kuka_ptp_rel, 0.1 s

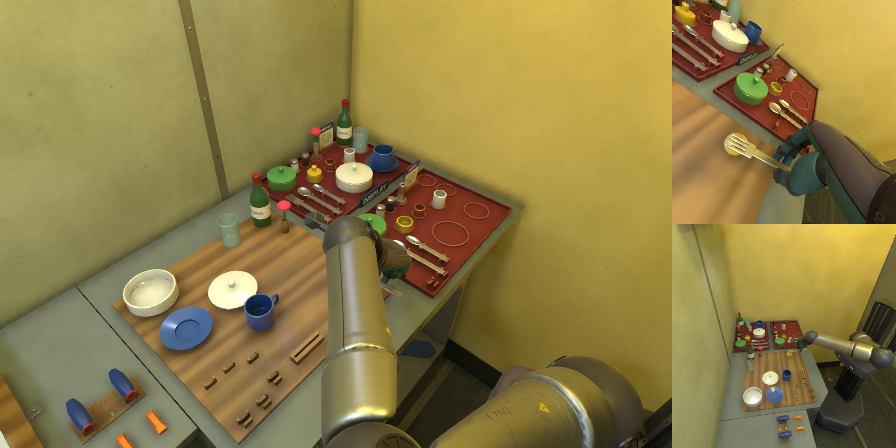R joints -49 66 -91 116 37 54 55, 396 -186 62, 1 -2 -100, -31 -95 2, 7, tips 14 34 124, 25 55 126, 6 57 125, -10 43 56, -22 42 51. Torso joints 587. Base. Camera 256 357 707, 29 -69 -67, -92 -40 1

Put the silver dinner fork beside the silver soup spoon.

PTP_REL {A1 3.25, A2 -1.28, A3 1.30, A4 0.84, A5 0.56, A6 -3.20, A7 -2.66}
GRIP(0.0)
